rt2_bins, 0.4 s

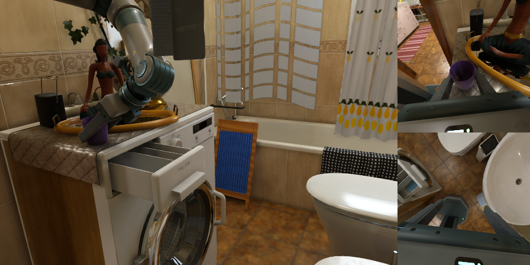R 482 -128 1101, 0 0 -100, 0 -100 0, 128. L 338 354 888, -62 51 -59, 64 77 0, 60. Camera 430 -424 1100, 23 93 -29, 97 -26 -4

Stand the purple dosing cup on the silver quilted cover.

0 128 128 128 128 128 128 0 128 128 128 128 129 128 84
